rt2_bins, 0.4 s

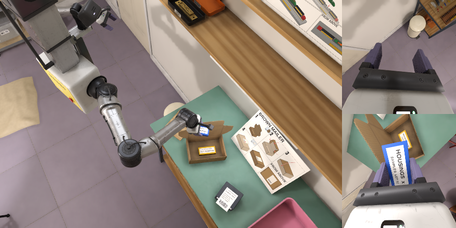R 267 -686 331, 30 -29 -91, -86 -50 -13, 48. L 493 287 328, 44 -54 -72, -86 -48 -17, 76. Base. Camera -250 -980 1594, 34 33 -88, 67 -74 -2

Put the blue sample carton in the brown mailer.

0 132 95 63 117 132 159 156 130 141 125 121 120 125 50 128 128 128
